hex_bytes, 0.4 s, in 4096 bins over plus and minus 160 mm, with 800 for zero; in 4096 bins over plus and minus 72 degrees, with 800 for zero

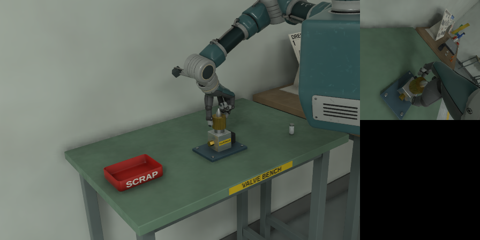R 92 489 1222, 1 100 0, 61 -1 79, 62, tips 15 8 125, 24 85 126, 6 85 125, -10 40 66, -21 39 60. Base. Camera 604, -2 37 93, 100 6 0

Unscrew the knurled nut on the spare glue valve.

7FE80780B800800800AAD80188E80080076A800802785802800800800800800800800800800
